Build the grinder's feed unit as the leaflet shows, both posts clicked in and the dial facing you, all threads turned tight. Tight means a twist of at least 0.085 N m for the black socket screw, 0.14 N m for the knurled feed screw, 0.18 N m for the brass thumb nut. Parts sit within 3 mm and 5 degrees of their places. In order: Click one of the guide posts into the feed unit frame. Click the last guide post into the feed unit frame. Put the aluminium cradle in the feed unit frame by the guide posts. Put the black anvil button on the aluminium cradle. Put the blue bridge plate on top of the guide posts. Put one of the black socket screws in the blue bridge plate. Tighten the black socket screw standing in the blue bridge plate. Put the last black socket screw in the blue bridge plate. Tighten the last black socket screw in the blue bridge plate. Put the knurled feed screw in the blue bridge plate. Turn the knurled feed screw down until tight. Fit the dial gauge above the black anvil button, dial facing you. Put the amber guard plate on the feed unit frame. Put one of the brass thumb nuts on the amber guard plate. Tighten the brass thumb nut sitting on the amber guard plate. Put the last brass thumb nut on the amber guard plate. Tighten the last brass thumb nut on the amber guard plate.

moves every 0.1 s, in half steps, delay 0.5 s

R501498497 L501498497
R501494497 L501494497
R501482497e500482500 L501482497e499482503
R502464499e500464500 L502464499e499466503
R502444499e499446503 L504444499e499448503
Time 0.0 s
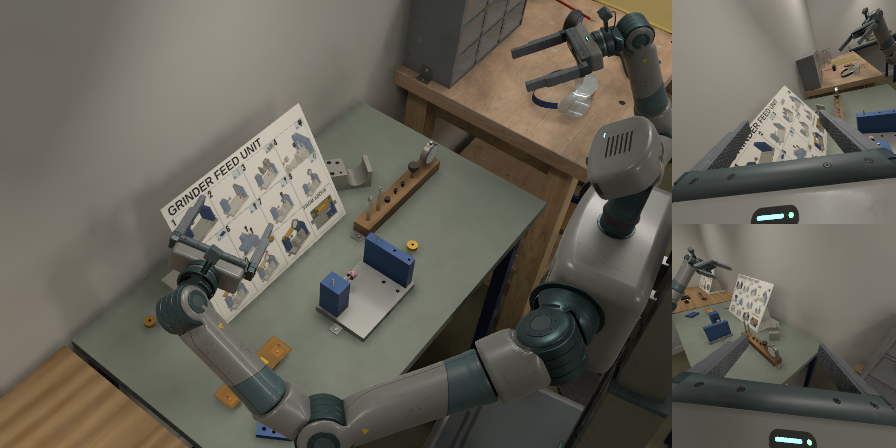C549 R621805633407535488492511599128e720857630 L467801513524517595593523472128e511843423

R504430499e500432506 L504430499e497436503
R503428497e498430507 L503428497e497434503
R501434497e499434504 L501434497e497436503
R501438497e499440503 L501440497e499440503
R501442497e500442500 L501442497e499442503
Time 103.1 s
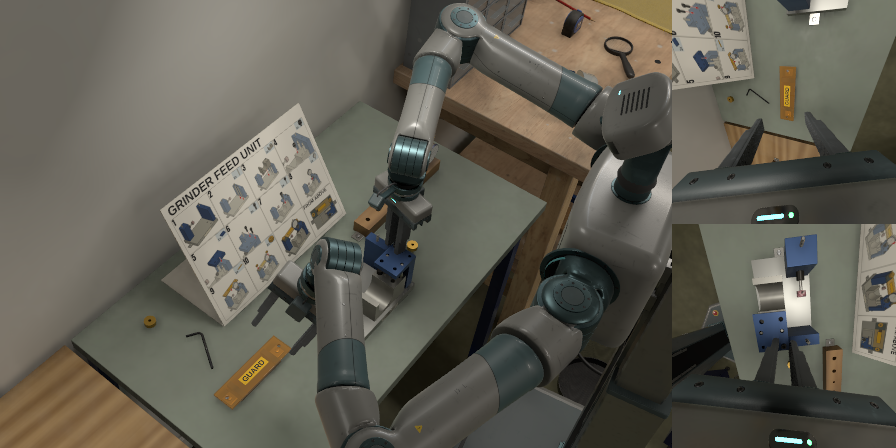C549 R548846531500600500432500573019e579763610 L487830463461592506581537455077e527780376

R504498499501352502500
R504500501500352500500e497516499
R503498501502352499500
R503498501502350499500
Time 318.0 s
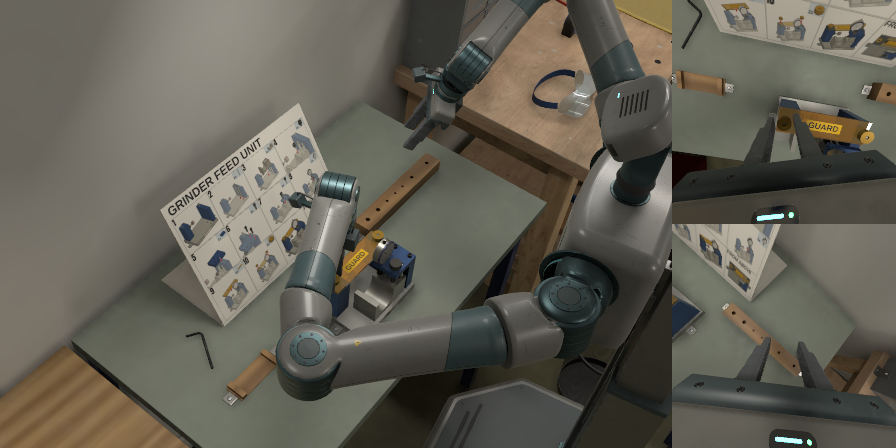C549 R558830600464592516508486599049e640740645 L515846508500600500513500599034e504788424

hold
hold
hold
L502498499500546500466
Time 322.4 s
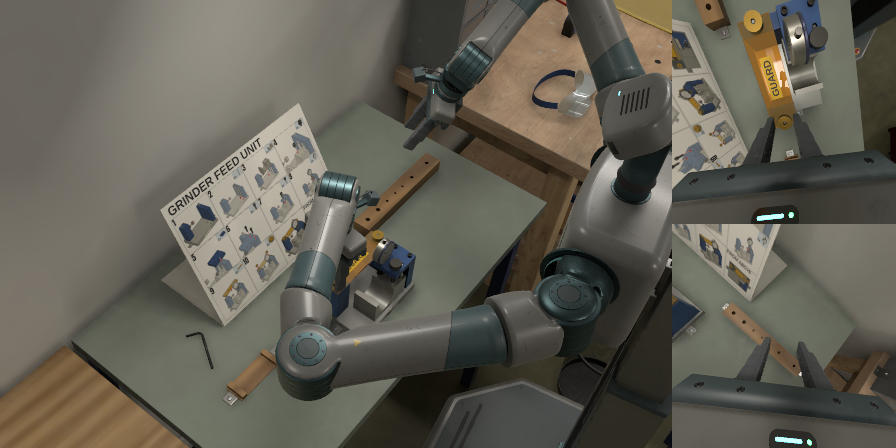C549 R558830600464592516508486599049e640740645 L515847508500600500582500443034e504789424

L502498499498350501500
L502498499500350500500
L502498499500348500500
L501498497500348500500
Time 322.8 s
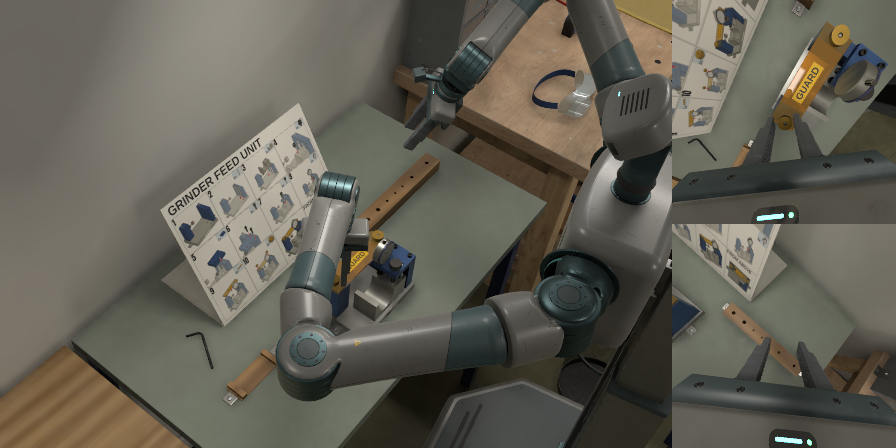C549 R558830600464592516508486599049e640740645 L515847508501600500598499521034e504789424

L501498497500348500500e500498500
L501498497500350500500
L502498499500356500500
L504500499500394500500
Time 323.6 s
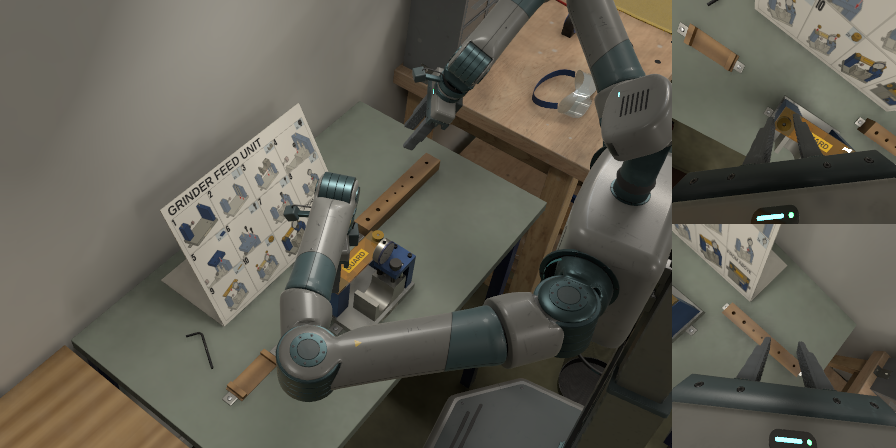C549 R558830600464592516508486599049e640740645 L514846508500600500473500596034e505789423

hold
hold
L502498499500544500466
L502498499500590500500
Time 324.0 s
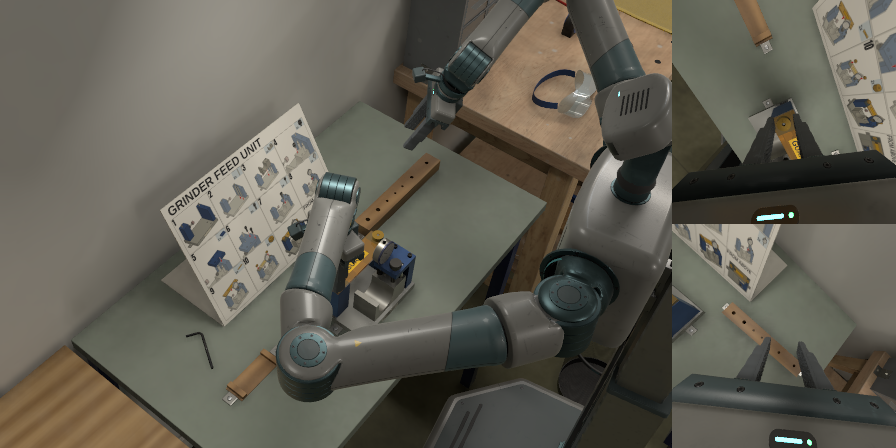C549 R558830600464592516508486599049e640740645 L515847508500600500441500581034e505789423

L502498499500630500500e499500504
L502498499500644500500
L502498499500648500500
L502498499500650500500
L502500499500652500500e499498503
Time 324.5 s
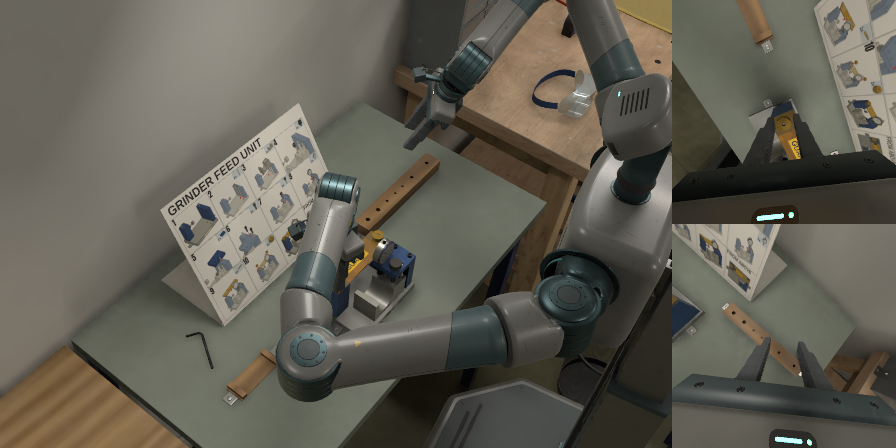C549 R558830600464592516508486599049e640740645 L515847508500600500443500582034e505789424

L501500497500652500500
L501498497502652499500
L501498497502650499500
L501498497502650499500
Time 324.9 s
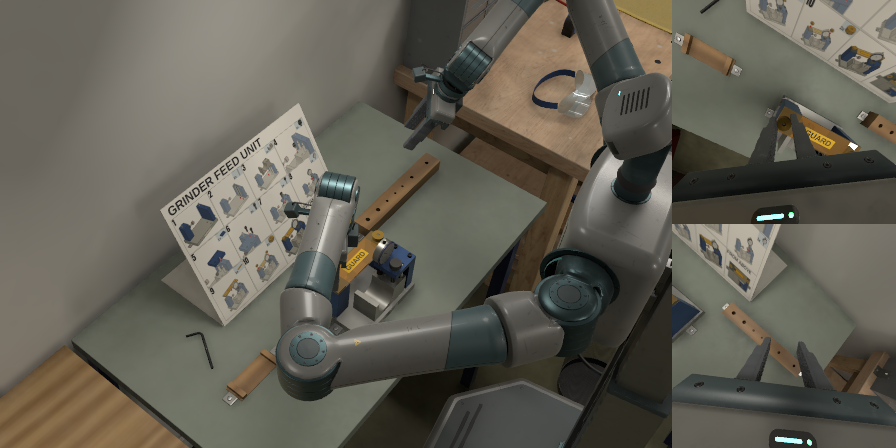C549 R558830600464592516508486599049e640740645 L515847508500600500511500599024e504789424

L501500497502650499500e501498502
L501500496500652500500
L499500496500652500500
L499500496500652500500
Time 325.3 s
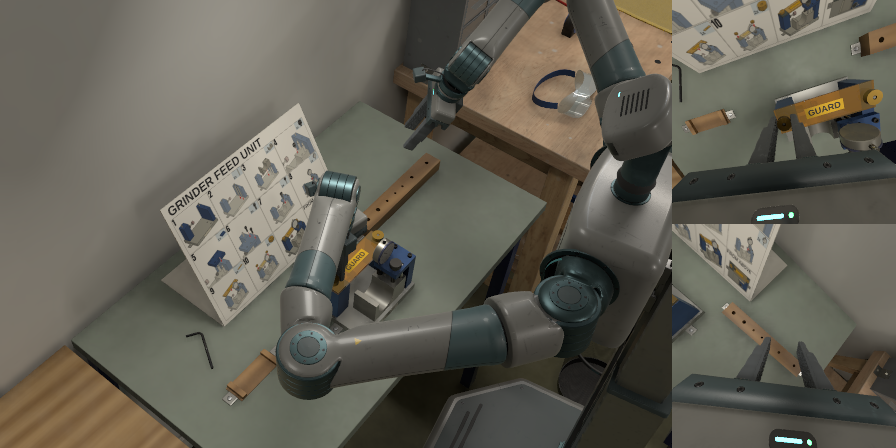C549 R558830600464592516508486599049e640740645 L515847508500600500586500551024e504789424

L499498496500650500500
L497498497500650500500
L497500497500650500500
L497498497500650500500e500500500
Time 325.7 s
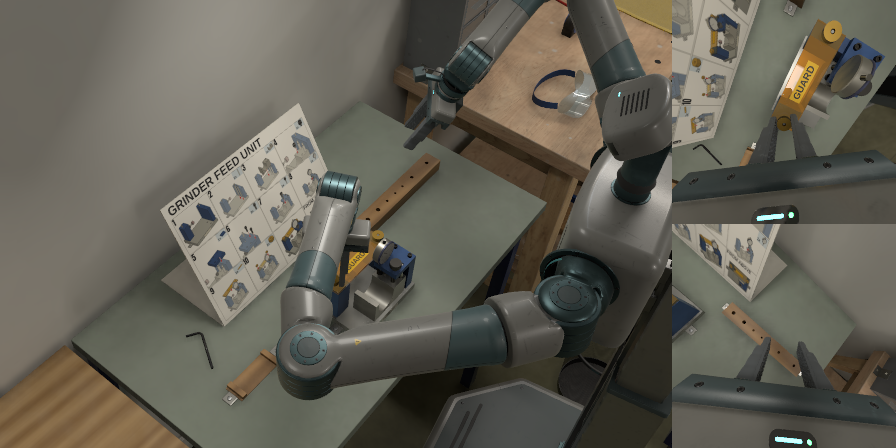C549 R558830600464592516508486599049e640740645 L515847508500600500599500483024e504789424

L497498497500650500500
L497498499500650500500
L496498499500652500500
L496500499500652500500e499500504
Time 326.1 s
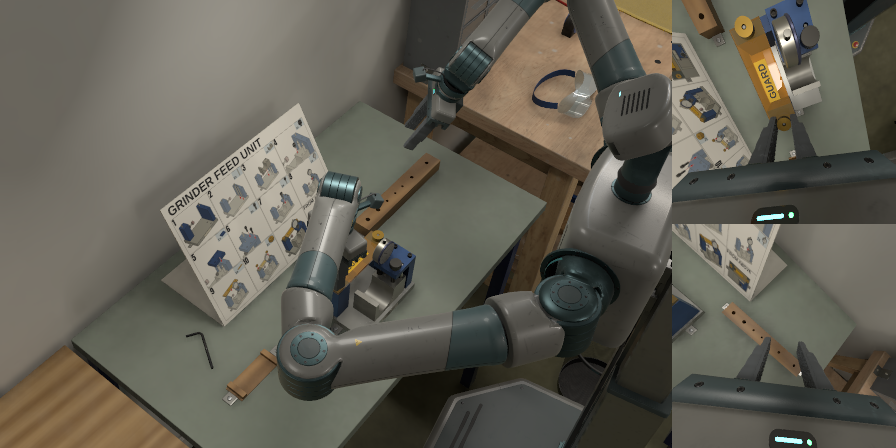C549 R558830600464592516508486599049e640740645 L515847508500600500547500411024e504789424

L496500499500636500500
L496500501501560502500
L496498501501472502510
L498498501501400502500
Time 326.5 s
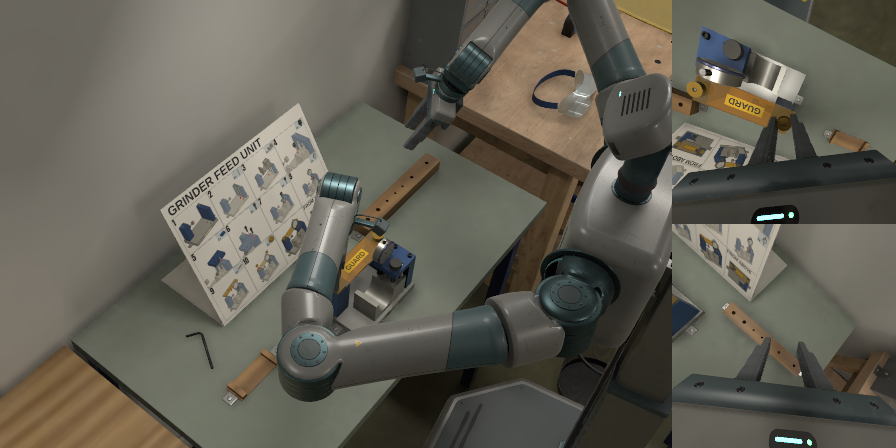C549 R558830600464592516508486599049e640740645 L515847508500600500478500403024e505789424

L500500500500366500500e499496498
L504498499500354500500
L504498499500350500500
L504496499500348500500
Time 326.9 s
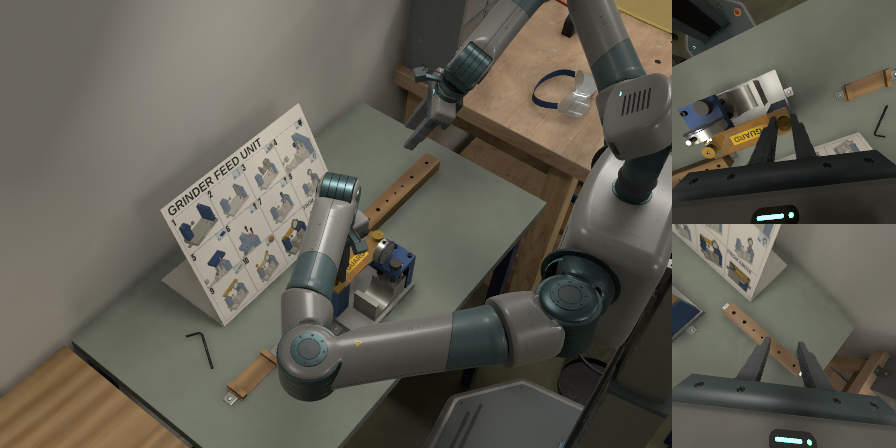C549 R558830600464592516508486599049e639740645 L515847507500600499419500441024e504789424

L502498499501348502500
L500498500500350500500
L502498499500350500500
L502498499500350500500e499496498
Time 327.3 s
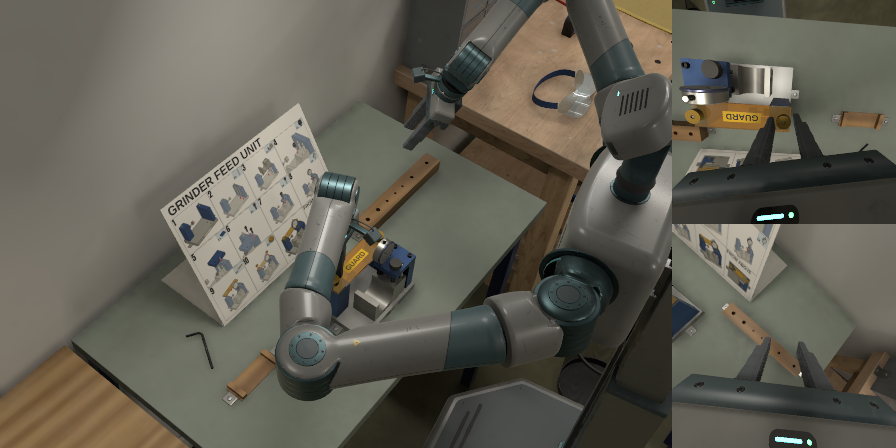C549 R557830600464592516508486599049e640740645 L514847508500600500466500406034e504789424

L502498499500348500500
L501498497500348500500
L501498497500348500500
L502498499500350500500
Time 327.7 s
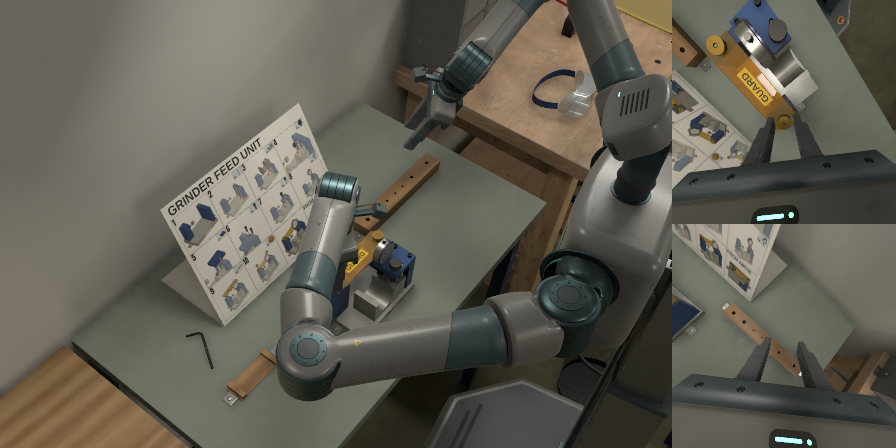C549 R558830600464592516508486599049e640740645 L515847508500600500553500415034e504789424

L502500499498350501500
L502498499498350501500e499500503
L502498499498348501500
L502498499501348502500
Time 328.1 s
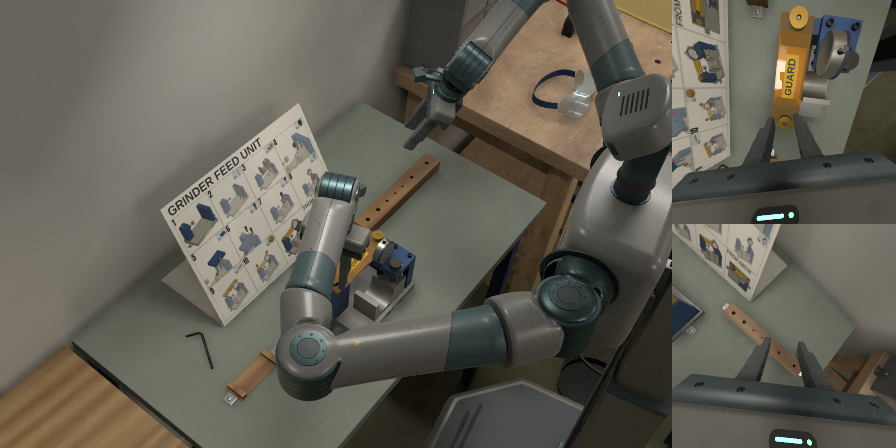C549 R558830600464592516508486599049e640740645 L515847508500600500598500481034e504789424

L502498499501348502500
L502498499501350502500e499496498
L502498499500350500500
L502498499500350500500
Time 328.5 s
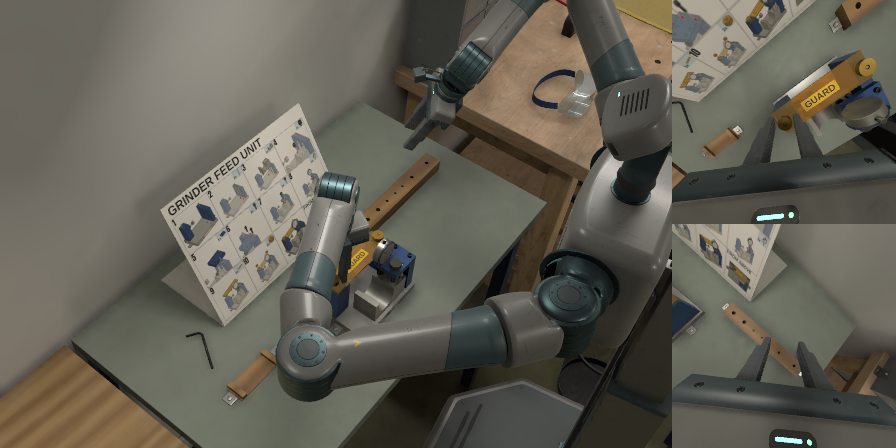C549 R558830600464592516508486599049e640740645 L515847508501600500587500549034e504789424

L502498499500356500500
L502498499500394500500
L503500497500438500500
hold
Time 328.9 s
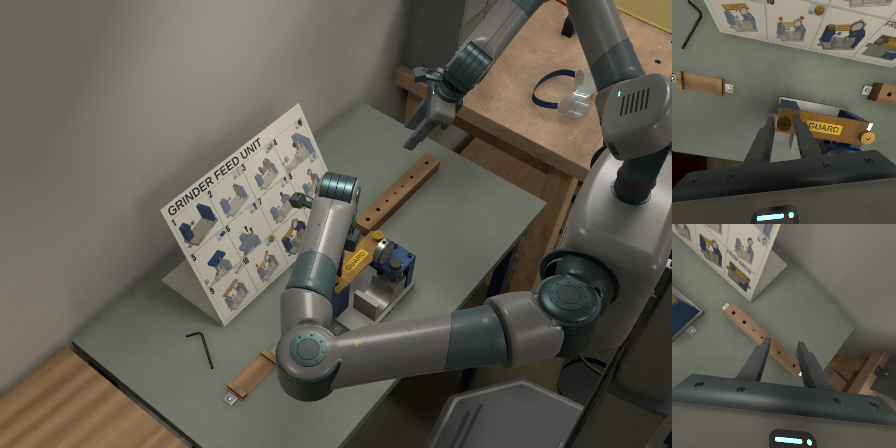C549 R558830600464592516508486599049e640740645 L515847508500600500514500599034e504789424

hold
L502498499
hold
L502498499500508500466
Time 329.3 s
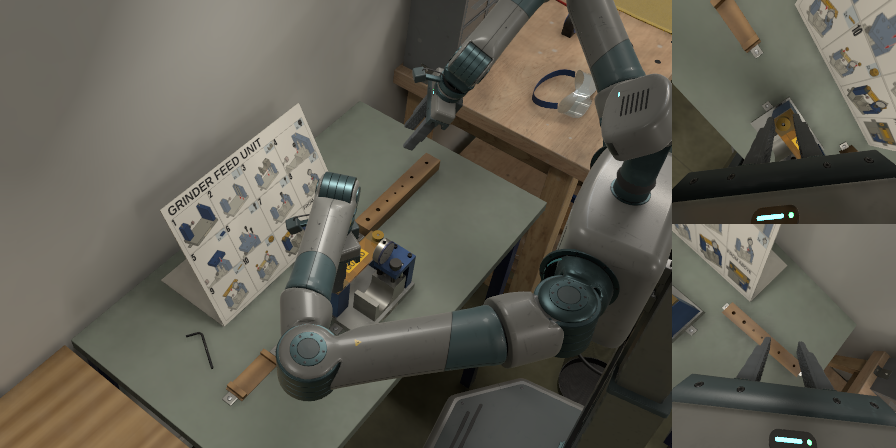C549 R558830600464592516508486599049e640740645 L515847508500600500446500584034e504789424

L502498499500544500500
L502498499500588500500
L500498500500624500500e499500504
L500498500500642500500
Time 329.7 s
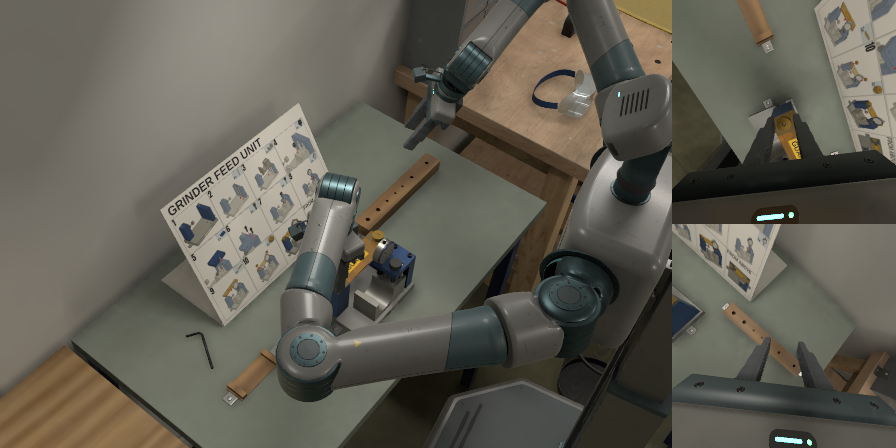C549 R558830600464592516508486599049e640740645 L515847508500600500441500580034e504789424

L502498499500650500500
L502498499500652500500
L502498499500652500500e499500498
L502498499500650500500
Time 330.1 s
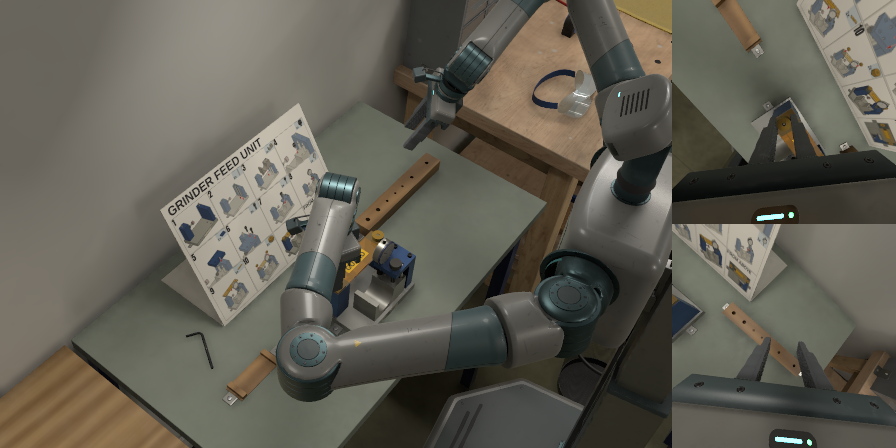C549 R558830600464592516508486599049e640740645 L515847507500600500463500593024e504789424

L501498497500650500500
L501498497500650500500
L501498497500652500500
L499498498500652500500e499500498
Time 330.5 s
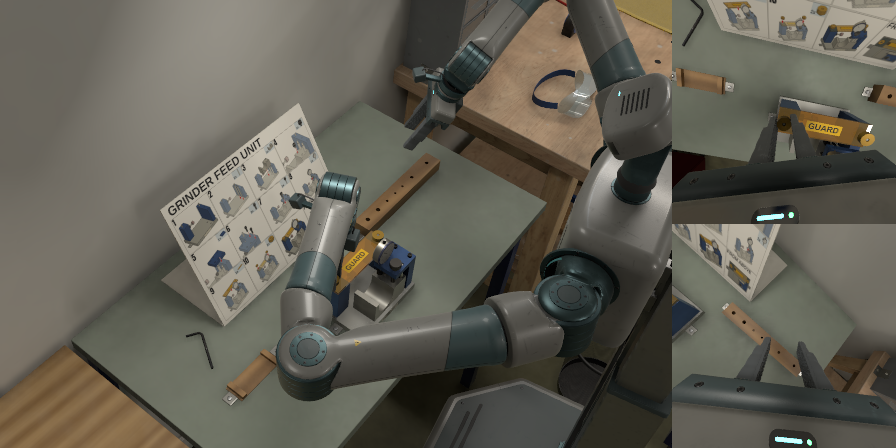C549 R558830600464592516508486599049e640740645 L515847508500600500550500587024e504789424

L499498498500652500500
L499498498500650500500
L499498498500650500500
L499498498500650500500e500500500
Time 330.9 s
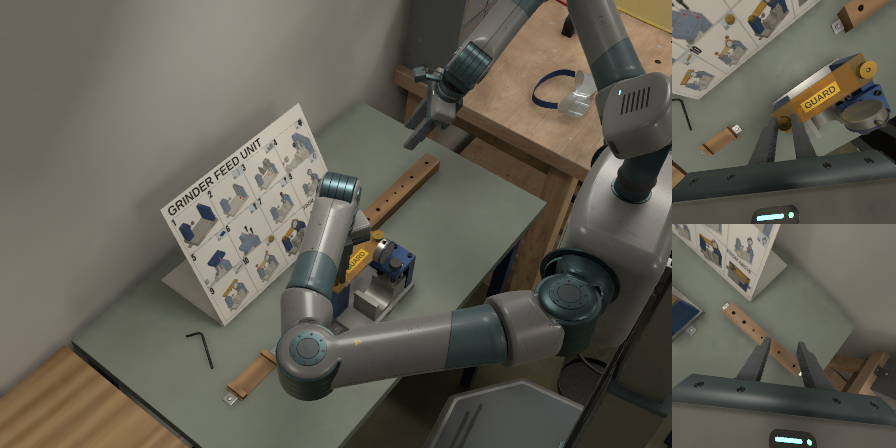C549 R558830600464592516508486599049e639740645 L515847508500600500597500524024e504789424

L499498496500652500500
L497496499500652500500
L497496499500652500500
L497496499500650500500
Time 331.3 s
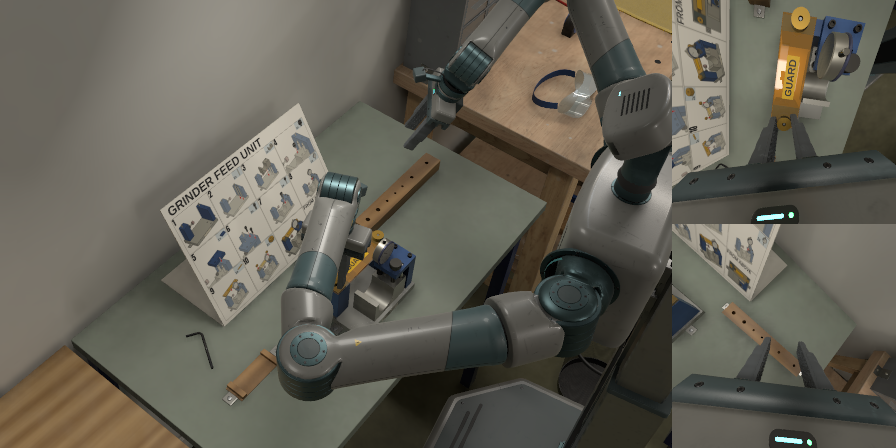C549 R558830600464592516508486599049e640740645 L515847508500600500589500454024e504789424

L497496499500650500500e499498504
L497496499500650500500
L497496499500650500500
L497496499500636500500
